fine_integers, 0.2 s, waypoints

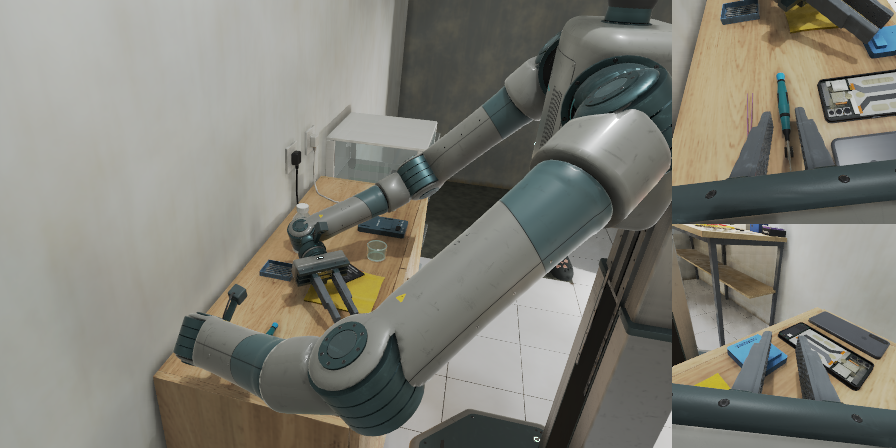R 458 48 48, -62 74 -28, 77 64 0, 32. L 611 176 32, -1 -74 -67, -100 2 0, 30. Base. Camera 282 878 726, 21 -86 -47, -97 -25 3
45773,4815,4793,-7998,-17186,-6078,3233,61124,17642,3235,17119,-17412,7536,3033,0,0,0

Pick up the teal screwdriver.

45745,4854,4807,-8002,-17188,-6075,3233,61102,17401,2015,17134,-17418,7549,3033,-11,0,3
